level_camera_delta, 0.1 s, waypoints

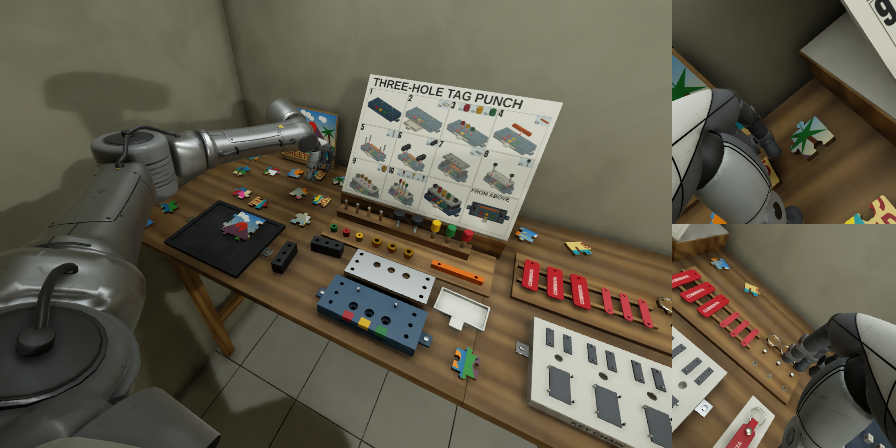R 576 334 93, 0 100 0, 34 0 94, 104, tips 9 -10 133, 25 112 135, 7 113 135, -11 113 131. L -47 498 773, 1 100 -3, -56 -2 -83, 31, tips 14 -18 122, 16 -83 124, 7 -47 80, -11 -43 71. Base. Head 28 42. Camera 1383, 0 67 74, 100 0 0

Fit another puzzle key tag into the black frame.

R501500500500500500500 L526501519503480501501t500500500i500500500m500500499r500500500 B500500500 E499500
